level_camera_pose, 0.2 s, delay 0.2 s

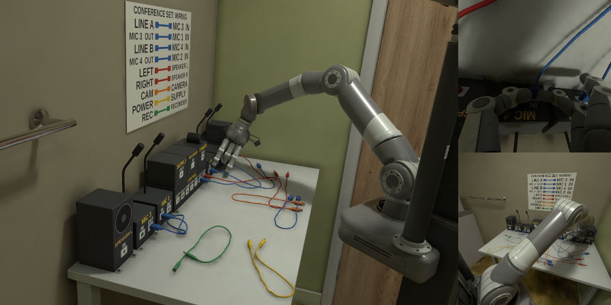R 15 535 1552, -39 92 -1, -12 -7 -99, 9, tips 0 -17 158, 30 95 176, 0 16 161, -30 95 176. Camera 574, 2 30 95, 100 -7 0
R504634638461592499488493401009t500500500i500500500m500500500r500500500

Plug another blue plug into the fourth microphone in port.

R502634638461592500485494401000t500505497m500490495r500499501
